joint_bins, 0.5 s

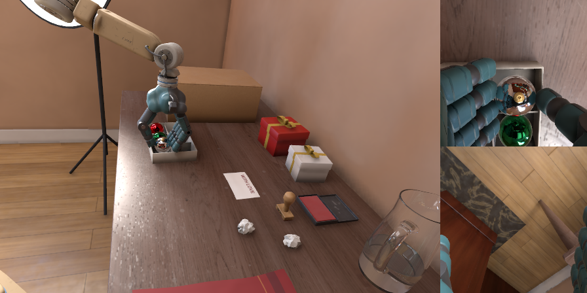R joints 51 12 49 14 -98 -84, 662 -242 967, 0 0 -100, 0 100 0, 156, tips 0 -96 181, 43 93 184, 14 93 184, -14 93 184, -43 93 184. L joints -5 54 70 -117 73 -151, 327 632 827, 4 -9 -100, -66 -75 4, 46, tips 0 41 180, 43 -31 183, 14 -31 183, -14 -31 183, -43 -31 183. Torso joints 666. Camera 833 -4 1287, -37 78 -50, 86 49 13

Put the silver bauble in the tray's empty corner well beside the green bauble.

128 128 128 128 128 128 255 128 128 128 128 128 128 128 128 128 128 128 128 128 128 128 126 132 132 131 129 131 81 128 134 129 128 124 129 128 124 129 128 124 129 128 124 129 128
